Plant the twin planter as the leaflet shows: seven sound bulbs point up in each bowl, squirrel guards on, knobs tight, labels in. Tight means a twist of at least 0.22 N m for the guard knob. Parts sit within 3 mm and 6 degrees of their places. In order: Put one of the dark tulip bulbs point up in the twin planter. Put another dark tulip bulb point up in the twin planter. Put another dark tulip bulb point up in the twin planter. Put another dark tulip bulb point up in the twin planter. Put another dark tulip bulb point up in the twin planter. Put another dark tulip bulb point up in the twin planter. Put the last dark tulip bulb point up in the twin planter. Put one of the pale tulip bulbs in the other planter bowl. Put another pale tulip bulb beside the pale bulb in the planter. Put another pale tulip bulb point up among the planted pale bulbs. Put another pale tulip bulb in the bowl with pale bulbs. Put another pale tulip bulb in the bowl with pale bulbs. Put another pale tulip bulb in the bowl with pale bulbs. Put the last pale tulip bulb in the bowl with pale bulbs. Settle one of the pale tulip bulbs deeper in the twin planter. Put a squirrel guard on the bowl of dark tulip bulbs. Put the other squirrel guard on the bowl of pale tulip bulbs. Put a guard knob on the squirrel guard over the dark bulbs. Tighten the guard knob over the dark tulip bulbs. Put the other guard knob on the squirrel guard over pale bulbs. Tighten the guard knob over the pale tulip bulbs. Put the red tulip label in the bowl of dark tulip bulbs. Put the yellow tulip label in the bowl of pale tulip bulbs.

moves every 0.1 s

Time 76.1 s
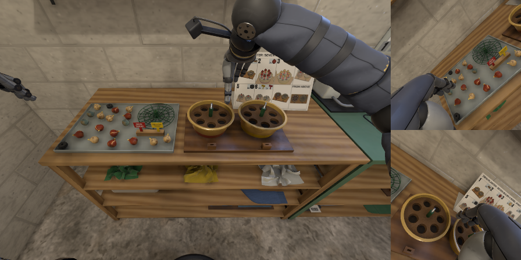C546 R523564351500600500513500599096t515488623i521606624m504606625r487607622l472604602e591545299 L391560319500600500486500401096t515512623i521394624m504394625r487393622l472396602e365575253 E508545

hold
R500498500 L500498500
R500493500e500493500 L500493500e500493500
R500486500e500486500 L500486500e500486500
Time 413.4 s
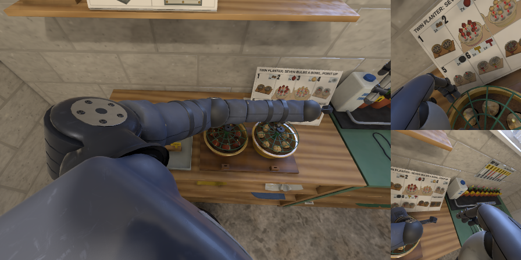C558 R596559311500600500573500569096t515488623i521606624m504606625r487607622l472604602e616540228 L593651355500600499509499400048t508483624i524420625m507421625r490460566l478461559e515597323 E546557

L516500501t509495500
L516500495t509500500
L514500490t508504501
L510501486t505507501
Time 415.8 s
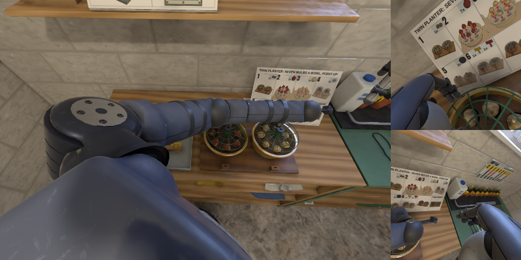C558 R596559310500600500573500569096t515488623i521606624m504606625r487607622l472604602e616540227 L594651355500600500509500400047t510482624i524420625m507421625r490460566l478461559e515597322 E546557

L518500500t510497500
L517500493t508501500
L513500488t506505500
L507500486t502506500
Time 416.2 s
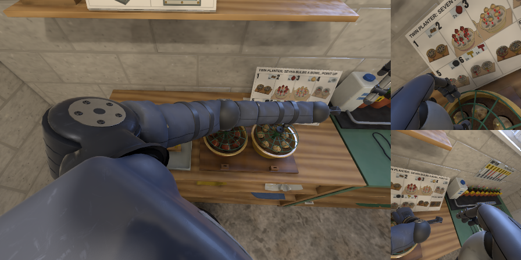C558 R596559311500600500573500569096t515488623i521606624m504606625r487607622l472604602e615540228 L599651353500600500509500400045t521480624i524420625m507421625r490460566l478461559e520594318 E546557

L501500485t499507501
L495500487t496505501
L490501489t494504501
L487500494t492503500
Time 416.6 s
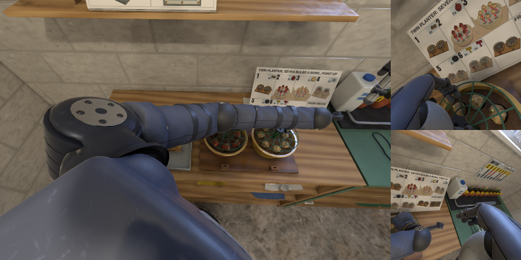C558 R596559310500600500573500569096t515488623i521606624m504606625r487607622l472604602e615540227 L597651347500600500509500400052t521488625i524420625m507421625r490460566l478461559e519597318 E546557

L485500498t492500500
L484500504t491498499
L485500510t492495499
L490500505t494493499
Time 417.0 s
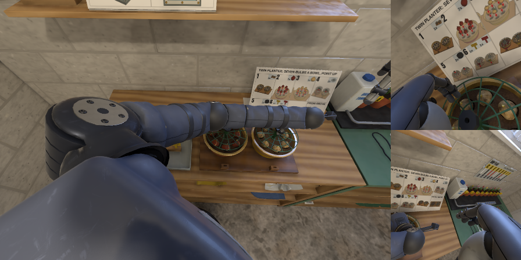C558 R596559311500600500573500569096t515488623i521606624m504606625r487607622l472604602e616540228 L592651349500600500510500400056t511492624i524420625m507421625r490460566l478461559e514600322 E546557

L495500492t498491500
L505500485t501493500e505499496
L515501485t503499501
L516499490t504501500
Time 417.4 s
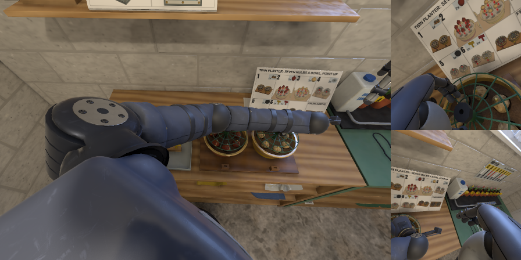C558 R596559310500600500573500569096t515488623i521606624m504606625r487607622l472604602e616540227 L595652343500600500509500400049t512484624i524420625m507421625r490460566l478461559e515600319 E546557

L508499496t503502500
hold
hold
hold
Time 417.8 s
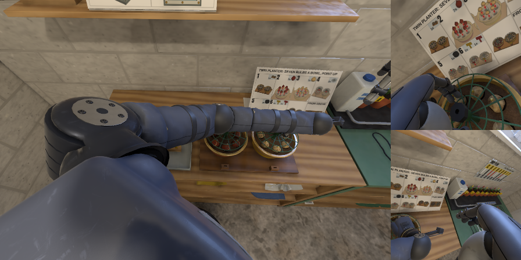C558 R596559310500600500573500569096t515488623i521606624m504606625r487607622l472604602e616540227 L596652343500600500510500400050t514485624i524420625m507421625r490460566l478461559e517599318 E546557

hold
hold
L501500498
L501500499
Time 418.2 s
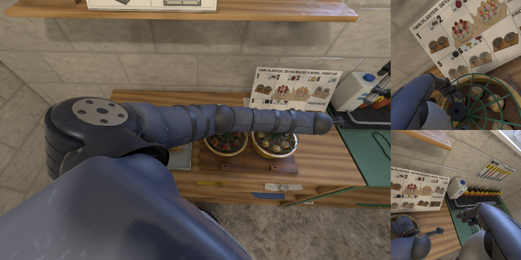C558 R596559311500600500573500569096t515488623i521606624m504606625r487607622l472604602e615540228 L596652342500600500509500400050t514486624i524420625m507421625r490460566l478461559e517599318 E546557

hold
hold
hold
L499500500500490500500
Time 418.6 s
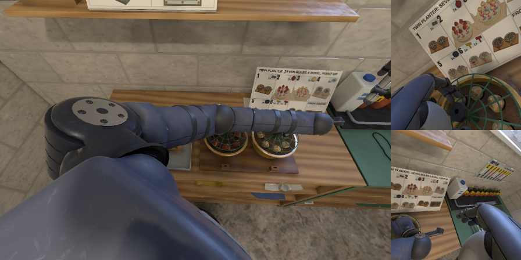C558 R596559310500600500573500569096t515488623i521606624m504606625r487607622l472604602e616540227 L596652342500600500511500401050t514486624i524420625m507421625r490460566l478461559e518599318 E546557

L498500501500482500500t501495500i500503500m500503500e516488493
L499499500500486500500t501497500
Lt501495500
Lt500501500
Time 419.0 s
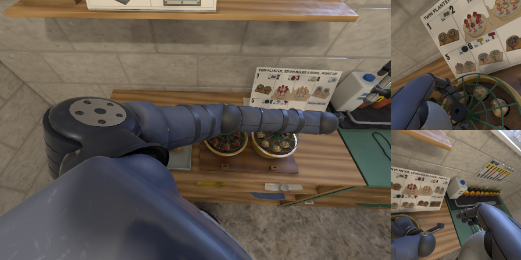C558 R596559311500600500573500569096t515488623i521606624m504606625r487607622l472604602e615540228 L596652343500600500527500404043t515481624i524423625m507424625r490460566l478461559e522595316 E546557

Lt500501500i500501500
hold
hold
L501500501
